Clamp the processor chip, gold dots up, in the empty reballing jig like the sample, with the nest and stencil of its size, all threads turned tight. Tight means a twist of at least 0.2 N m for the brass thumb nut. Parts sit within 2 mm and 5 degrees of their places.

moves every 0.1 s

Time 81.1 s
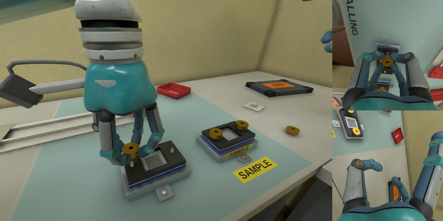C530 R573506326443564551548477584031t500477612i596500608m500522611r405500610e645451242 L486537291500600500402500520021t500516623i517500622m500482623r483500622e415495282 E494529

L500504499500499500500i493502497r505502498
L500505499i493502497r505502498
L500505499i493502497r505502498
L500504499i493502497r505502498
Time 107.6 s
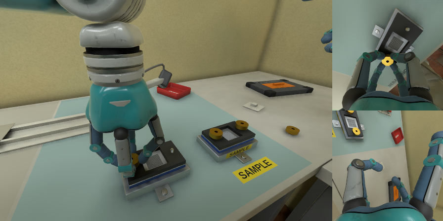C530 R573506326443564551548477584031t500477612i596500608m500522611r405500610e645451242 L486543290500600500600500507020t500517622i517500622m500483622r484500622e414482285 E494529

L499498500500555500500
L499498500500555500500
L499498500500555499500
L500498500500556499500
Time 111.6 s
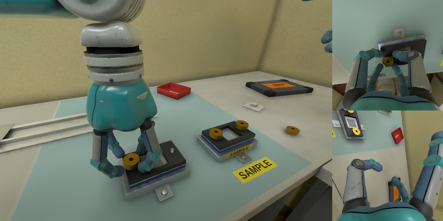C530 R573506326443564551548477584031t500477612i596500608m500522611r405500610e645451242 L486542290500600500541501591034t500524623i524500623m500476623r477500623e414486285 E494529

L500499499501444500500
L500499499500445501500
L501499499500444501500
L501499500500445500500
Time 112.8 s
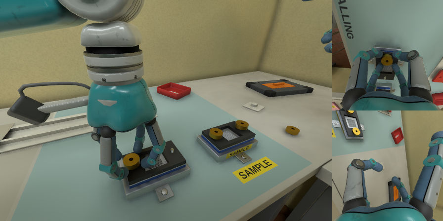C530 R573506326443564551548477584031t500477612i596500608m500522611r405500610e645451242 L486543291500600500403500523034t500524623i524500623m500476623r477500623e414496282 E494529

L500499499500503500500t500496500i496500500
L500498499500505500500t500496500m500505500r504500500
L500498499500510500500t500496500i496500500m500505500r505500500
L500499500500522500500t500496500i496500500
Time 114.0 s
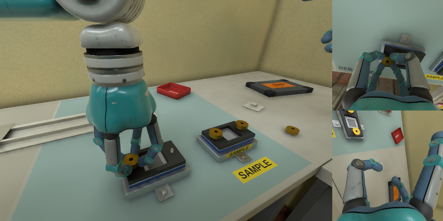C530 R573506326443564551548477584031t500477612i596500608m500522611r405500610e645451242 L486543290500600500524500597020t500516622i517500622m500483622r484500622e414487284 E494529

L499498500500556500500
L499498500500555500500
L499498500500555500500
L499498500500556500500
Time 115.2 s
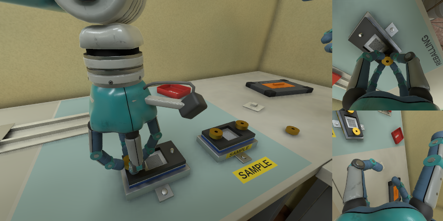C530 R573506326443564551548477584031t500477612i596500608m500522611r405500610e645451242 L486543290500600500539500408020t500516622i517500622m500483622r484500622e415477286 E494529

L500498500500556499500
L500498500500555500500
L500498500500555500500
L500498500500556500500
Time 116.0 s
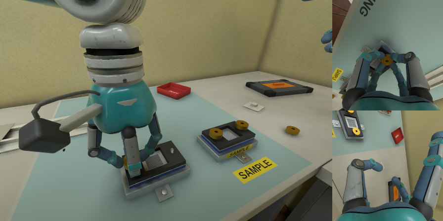C530 R573506326443564551548477584031t500477612i596500608m500522611r405500610e645451242 L486543291500600500405500469020t500517622i518500622m500484622r485500621e416473287 E494529

L500499499500512500500i478500488r518500490
hold
L500499499500500500500
hold
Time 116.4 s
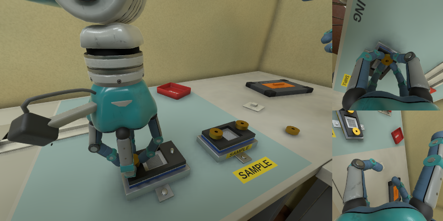C530 R573506326443564551548477584031t500477612i596500608m500522611r405500610e645451242 L486543291500600500403500478020t500517622i518500622m500484622r485500621e416473287 E494529

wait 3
Rm500501500
Rt500493505i496500503m500507505r502500501 Lt500486492m501520489
Rt500478513i489500509m500523513r510500507
Rt500463513i482500513m500537513r517500511
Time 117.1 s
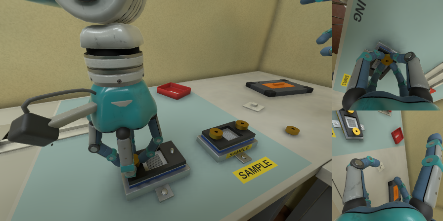C530 R573506326443564551548477584059t500463622i590500613m500536621r413500616e645451242 L486543291500600500403500477020t500517622i518500622m500484622r485500621e416473287 E494529

Rt500463506i481500511m500542506r517500509 Lm501520488r517501490
Rt500471499m500530500r511500505 Li478501487m501520488r517501490
Ri492500503m500516497r504500501 Li478501487m502520489r517501490
Rr499500498 Li478501487m502520489r517501490
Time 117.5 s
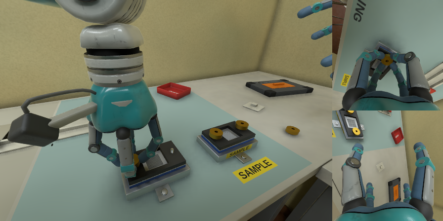C530 R573506326443564551548477584126t500428624i573500623m500572624r431500626e645451242 L486543291500600500403500477020t500517622i518500622m500484622r485500621e416473287 E494529

Rr497500497 Li478501487m502520489r517501490
Rr496500497 Lt500490495i484501492m501514493r512501494
L500498499t500497498i495500498m500504498r504500498
Lt500501500i501500500m500499500r499500500
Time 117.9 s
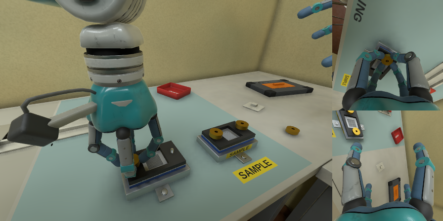C530 R573506326443564551548477584126t500427623i573500623m500573623r428500624e645451242 L486543291500600500403500478022t500518622i519500622m500483622r484500622e416473287 E494529

L500497500t500502500i502500500m500498500r498500500
L499494500t500503500i503500500m500497500r497500500
L498485500t500504500i504500500m500495500r495500500
L493475500500499500500t500507500i507500500m500493500r492500500
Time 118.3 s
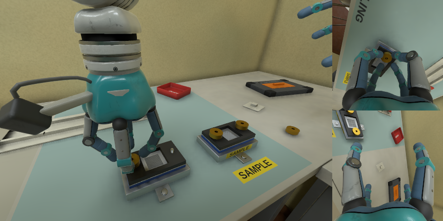C530 R573506326443564551548477584126t500427623i573500623m500573623r427500623e645451242 L485538291500600500402500478030t500522622i523500622m500478622r480500622e415471286 E494529

L482467503500497500500t500506501i505500501m500493501r492500501
L472464504501495499500
L465470505505491497500t500502501
L461479505508488494500i501500500
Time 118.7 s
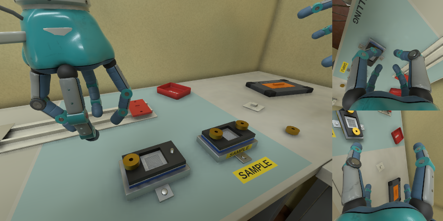C530 R573506326443564551548477584126t500427623i573500623m500573623r427500623e645451242 L474526292502600504405503470040t500527623i527500623m500473623r474500623e402462282 E494529

L460485505510487492500t500501500
L460488505510487491500
L461488506510487490500
L461488506509488489500
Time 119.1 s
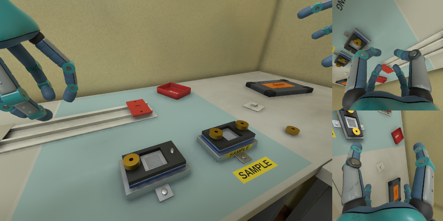C530 R573506326443564551548477584126t500427623i573500623m500573623r427500623e645452242 L455520296515596522416524452041t500527623i527500623m500473623r473500623e380460267 E494529

L461488505509488489500
L460489505509488489500
L460489506508488488500
L461488506508488488500
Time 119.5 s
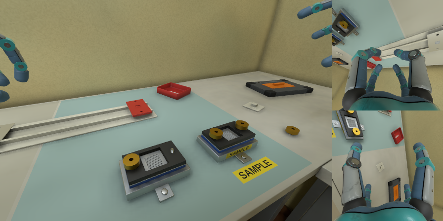C530 R573506326443564551548477584126t500427623i573500623m500573623r427500623e645452242 L440516298524590536429542444041t500528623i527500623m500473623r473500623e364459245 E494529

L461488506507488487500
L461489506507489486500
L460489506507489486500
L461489505507490486500
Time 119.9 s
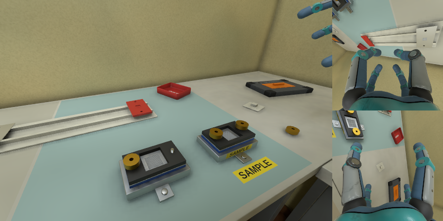C530 R573506326443564551548477584126t500427623i573500623m500573623r427500623e645452242 L420510301535578553452563439041t500528623i527500623m500473623r473500623e357454221 E494529

L467490505506492487500
L480494504503495492500
hold
L500499500
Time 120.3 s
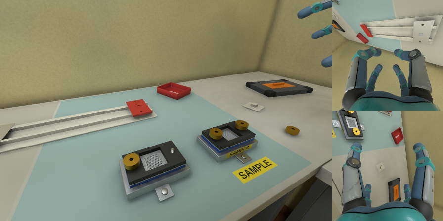C530 R573506326443564551548477584126t500427623i573500623m500573623r427500623e645451242 L413508302539572558462570439041t500528623i527500623m500473623r473500623e357451211 E494529

hold
hold
R500510496502497497500t500505500i494500500m500495500r505500500
R500520494504494494500t500512500i487500500m500488500r512500500
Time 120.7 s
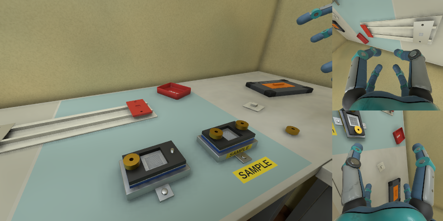C530 R573509325443565550545474585126t500430624i569500623m500569623r430500623e645452242 L413509302539572558462570439041t500528623i527500623m500473623r473500623e357451211 E494529

R500521494500493490500i488500500m500488500r512500500
R500518495495494486500t500509500i489500500m500489500r511500500
R500517497493495485500t500506500i488500500m500489500r511500500
R500517497492495485500t500506500i488500500m500489500r511500500
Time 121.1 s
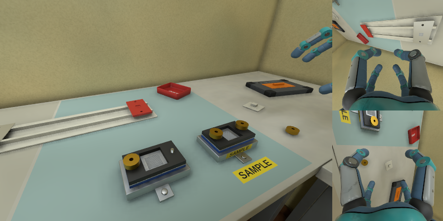C530 R573518323453578541531471591099t500443624i554500623m500555623r445500624e646461246 L413509302539572558462570439041t500528623i527500623m500473623r473500623e357451211 E494529

R499516497492495485500t500505500i488500500m500489500r511500500
R499516498492494485500t500506500i488500500m500489500r511500500
R499516498492493485500t500507500i488500500m500488500r511500500
R500517498491493485500t500509500i488500500m500488500r512500500
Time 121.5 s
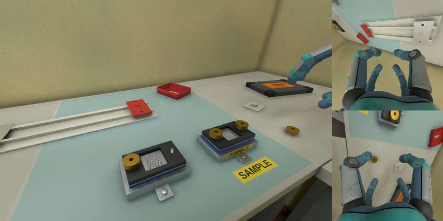C530 R573525322467590529518476595081t500449624i541500623m500543623r457500624e644471256 L413508302539572558462570439041t500528623i527500623m500473623r473500623e357451211 E494529

R499517498490493486500t500509500i488500500m500488500r512500500
R499517498490493486500t500509500i488500500m500488500r512500500
R499517498490493487500t500511500i495500500m500492500
R499517499490493487500t500512500i495500500m500494500r506500500
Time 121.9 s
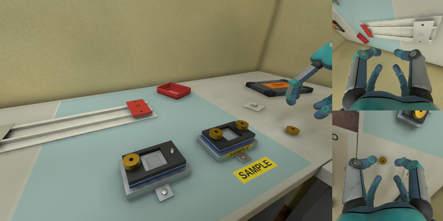C530 R573534321487599511501490599053t500463624i529500623m500529624r471500624e638479268 L413509302539572558462570439041t500528623i527500623m500473623r473500623e357451211 E494529

R499517499490493488500t500513500m500496500r505500500
R499517499491494489500t500504498i492500498m500493498r507500498
R500516499495496493500t500504500i498500500m500498500r502500500
R500514499t500504499i497500499m500496499r504500499
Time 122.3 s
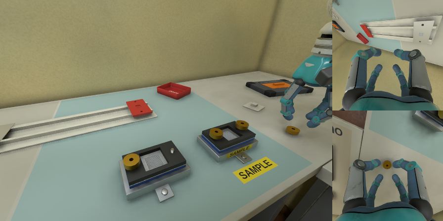C530 R573541320500600500493500600040t500471623i524500622m500524623r476500623e632484276 L413509302539572558462570439041t500528623i527500623m500473623r473500623e357451211 E494529

R500509499500500500500t500508499i494500498m500493498r507500498
Rt500501500i501500500m500500499r500500499
R500500500t500499501i503500501m500504501r496500501
Rt500498501
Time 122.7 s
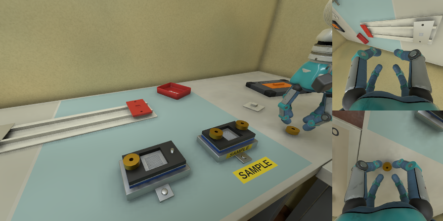C530 R573543320500600500493500600035t500475623i523500622m500523622r477500622e631485276 L413509302539572558462570439041t500528623i527500623m500473623r473500623e357451211 E494529

Rm500503501r497500501
hold
hold
R503504502
R506509504
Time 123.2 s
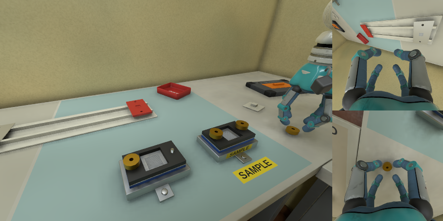C530 R574545321500600500493500600038t500474623i525500623m500526623r474500623e631486276 L413509302539572558462570439041t500528623i527500623m500473623r473500623e357451211 E494529

R504512503
R502512501500499500500
R501510500
R500507499
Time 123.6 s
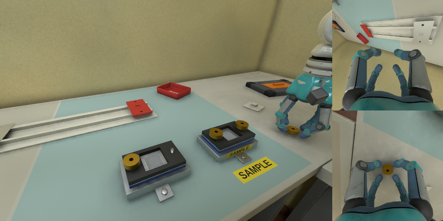C530 R575550322500600500492500600038t500474623i525500623m500526623r474500623e631488275 L413509302539572558462570439041t500528623i527500623m500473623r473500623e357451211 E494529

hold
hold
hold
Rt500506500i495500500m500495500r505500500
hold
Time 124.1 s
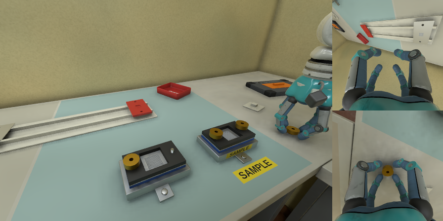C530 R575551322500600500492500600036t500476624i524500623m500525623r475500623e631489275 L413509302539572558462570439041t500528623i527500623m500473623r473500623e357451211 E494529

Rt500506500i495500500m500495500r505500500
Rt500505500i495500500m500495500r505500500
R501499500i495500500m500495500r505500500
Rt500504498i496500498m500496498r504500498
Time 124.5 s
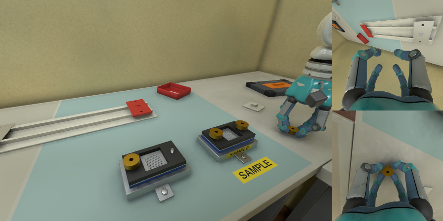C530 R575551322500600500492500600023t500482624i518500623m500519623r482500623e631489275 L413509302539572558462570439041t500528623i527500623m500473623r473500623e357451211 E494529

Rt500507497i491500496m500491496r509500496
Rt500509495i488500494m500487494r512500494
R499493499t500509496
R498484499
R495474498500497500500
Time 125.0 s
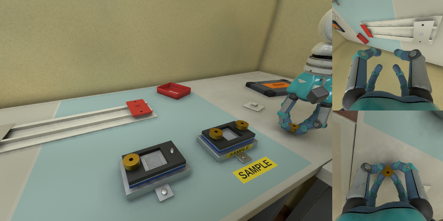C530 R575549322500600500492500600021t500484623i517500622m500518622r483500622e631487276 L413509302539572558462570439041t500528623i527500623m500473623r473500623e357451211 E494529

R489467496500492500500
R481467494500486500500
R472473490500483500500
R464482488500481500500
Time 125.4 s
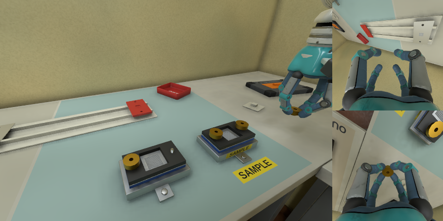C530 R567535319500600500474500597021t500484623i517500622m500518622r483500622e628483280 L413509302539572558462570439041t500528623i527500623m500473623r473500623e357451211 E494529

R461490487500481500500
R460496486499481500500
R459498486499481500500
R459499487500481500500
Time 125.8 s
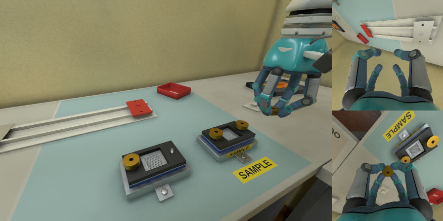C530 R550533313500600499447501585021t500484623i517500622m500518622r483500622e618486289 L413509302539572558462570439041t500528623i527500623m500473623r473500623e357451211 E494529

R459498487500481501500
R459498486500481501500
R459499486500481500500
R460499486500481500500
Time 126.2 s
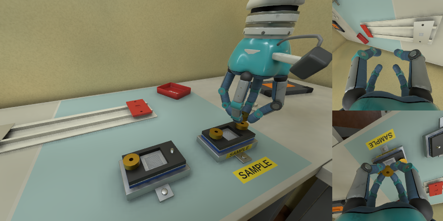C530 R532533307500600500425500566021t500484623i517500622m500518622r483500622e604488297 L413509302539572558462570439041t500528623i527500623m500473623r473500623e357451211 E494529

R460498487500481500500
R459498487500481500500e464491515
R460499487500482500500e463489513
R463500488500484501500e465495509
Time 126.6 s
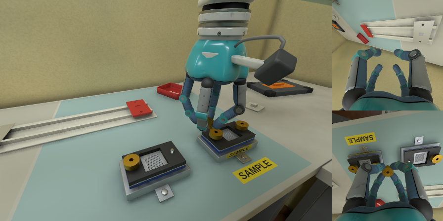C530 R517533302500600500411500545020t500484623i517500622m500518622r483500622e587486303 L413509302539572558462570439041t500528623i527500623m500473623r473500623e357451211 E494529

R469501489500488501500
R475501491500492501500
R482503493
R489503496
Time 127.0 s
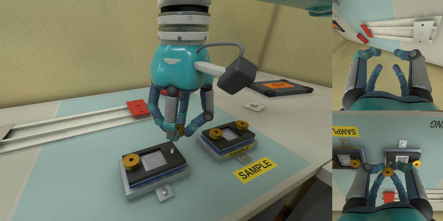C530 R504534297500600499405500530020t500484623i517500622m500518622r483500622e576486304 L413509302539572558462570439041t500528623i527500623m500473623r473500623e357451211 E494529

R495502498
R499500499501500500500
hold
hold
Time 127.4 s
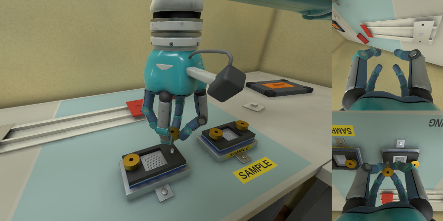C530 R502535296500600500405500530020t500484623i517500622m500518622r483500622e574487304 L413509302539572558462570439041t500528623i527500623m500473623r473500623e357451211 E494529

hold
R500499499
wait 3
R500500499500498500500
R500502499500495500500
R500504500500492500500
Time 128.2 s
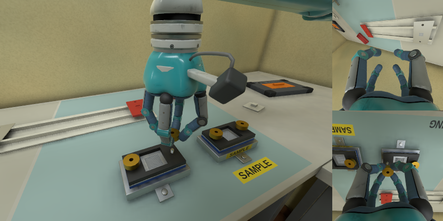C530 R502536296500600500404500528020t500484623i517500622m500518622r483500622e574487304 L413509302539572558462570439041t500528623i527500623m500473623r473500623e357451211 E494529

R500504500500491500500
R500504499500491500500
R500504499500492500500
R501505499500492500500
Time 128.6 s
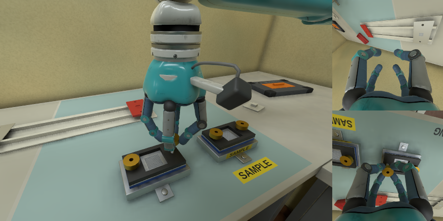C530 R502538296500600500401500514020t500484623i517500622m500518622r483500622e574488304 L413509302539572558462570439041t500528623i527500623m500473623r473500623e357451211 E494529

R501505500500491500500
R500504500500491500500
R500504499500493500500
R500503499500496500500
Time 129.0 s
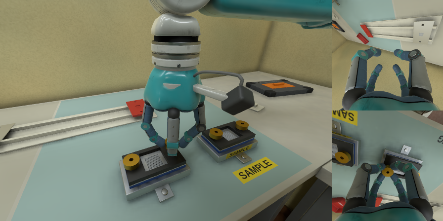C530 R502541296500600500400500501020t500484623i517500622m500518622r483500622e575488304 L413509302539572558462570439041t500528623i527500623m500473623r473500623e357451211 E494529

R500502499
R500501499
R500501499
R500502500
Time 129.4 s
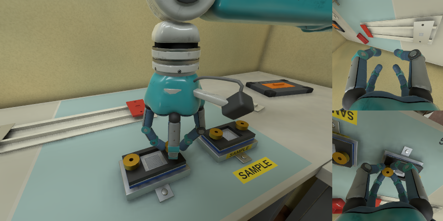C530 R502542296500600500400500500021t500484623i517500622m500517622r483500622e575489304 L413509302539572558462570439041t500528623i527500623m500473623r473500623e357451211 E494529

hold
R500498499
hold
hold
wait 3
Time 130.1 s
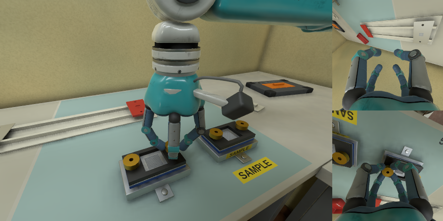C530 R502542296500600500400500500020t500484623i517500622m500517622r483500622e575489304 L413509302539572558462570439041t500528623i527500623m500473623r473500623e357451211 E494529

R500499500500505500500t500510495i487500494m500486493r513500495
R500499500500513500500t500513493i483500491m500482490r516500492
R500499500500525500500
R500499500500535500500
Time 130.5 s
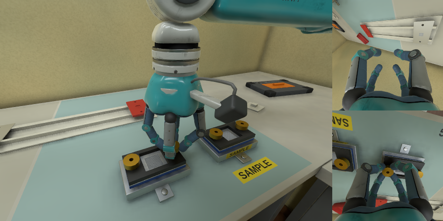C530 R502542296500600499402500520020t500484623i517500622m500517622r483500622e575490304 L413509302539572558462570439041t500528623i527500623m500473623r473500623e357451211 E494529

R500499500500545500500i482500491m500481490r517500491
R500499500500552500500t500513493i482500490e499512497
R500499500500555500500
R500499500500556500500
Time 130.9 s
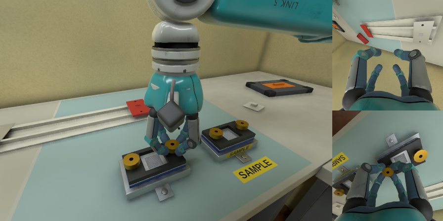C530 R502542296500600500441500581020t500484623i517500622m500517622r484500622e575494303 L413508302539572558462570439041t500528623i527500623m500473623r473500623e357451211 E494529

R501499500500556500500
R501499500500556500500e500502499
R501499500500556500500
R501499500500555500500e500503499
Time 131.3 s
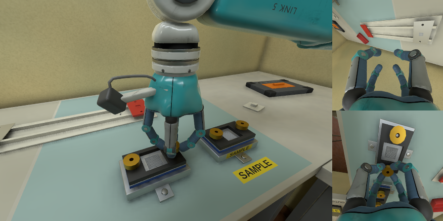C530 R502542296500600500511500599020t500484623i517500622m500517622r484500622e574496302 L413508302539572558462570439041t500528623i527500623m500473623r473500623e357451211 E494529

R501499500500556500500e500497501
R501499500500556500500
R501499500500555500500e500500500
R501499500500556500500e500499500
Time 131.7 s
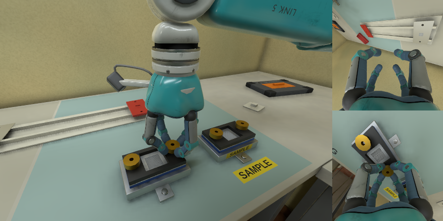C530 R502542296500600500586501550020t500484623i517500622m500517622r483500622e574496302 L413509302539572558462570439041t500528623i527500623m500473623r473500623e357451211 E494529

R501499500500556500500
R501499499500556500500e500502499
R501499499500555500500e500498501
R501499499500555499500
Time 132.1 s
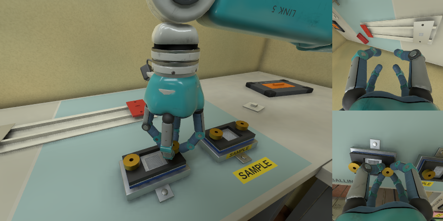C530 R502542296500600500595500470020t500484623i517500622m500517622r483500622e574496302 L413509302539572558462570439041t500528623i527500623m500473623r473500623e357451211 E494529

R501499499500556500500e500497501
R501499499500556500500
R501499499500556500500e500503499
R501499499500555500500e500499500
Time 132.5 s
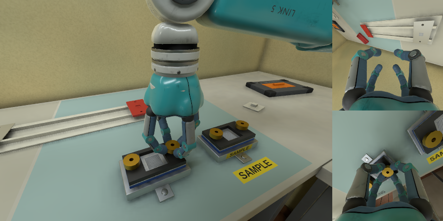C530 R502542296500600500541500409020t500484623i516500622m500517622r483500622e574497302 L413509302539572558462570439041t500528623i527500623m500473623r473500623e357451211 E494529

R501499499500555500500
R501499499500555500500e500499500
R501499499500556500500e500497501
R501499499500556500500t500514493i482499491r518499491
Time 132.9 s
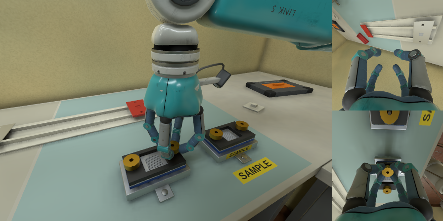C530 R502543296500600500460500408020t500484623i516500622m500517622r483500622e574496302 L413509302539572558462570439041t500528623i527500623m500473623r473500623e357451211 E494529

R501499499500556500500
R501499499500552500500
R500499499500532500500
R500499499500512500500t500513493i483499491r517499491
